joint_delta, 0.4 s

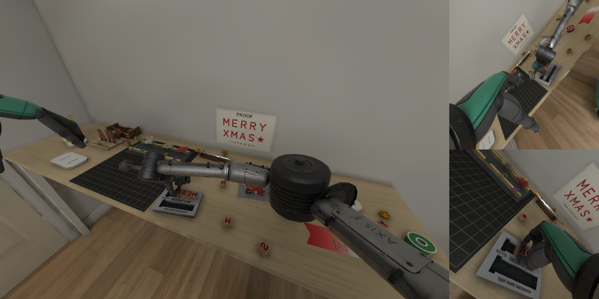R joints 88 -7 -94 65 47 -84 92, 554 131 37, -1 0 -100, 96 -26 -1, 12, tips 15 27 124, 15 64 125, 7 44 63, -10 43 56, -22 42 51. L joints 74 84 -36 108 110 -86 -16, 426 332 301, 0 0 -100, -71 70 0, 96, tips 15 12 123, 21 -106 124, 4 -106 125, -13 -107 122, -28 -104 102. Torso joints 251. Base. Head -5 26. Camera 144 -8 475, 84 -8 -54, -9 -100 1

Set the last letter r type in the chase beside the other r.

R473507518516450486502488t501511498i501490497m500500500r500500500l501499501 L500499500499499500500500 B500500500
